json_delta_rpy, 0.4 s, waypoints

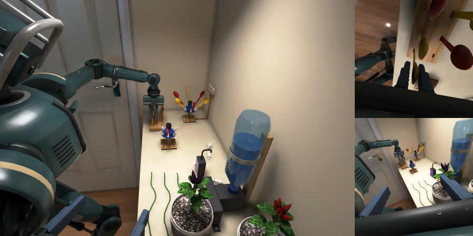R 239 -285 318, 51 83 -24, 85 -52 2, 110. L 456 375 92, -9 -17 -98, 98 -21 -6, 17. Base. Camera 277 -488 619, 30 80 -52, 94 -33 4

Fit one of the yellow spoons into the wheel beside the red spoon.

{"left": {"position": {"x": -0.2, "y": 0.5, "z": 1.6}, "grip": 0.07}, "base": {"forward": 0.0, "left": 0.1, "turn_left": 0.0}}
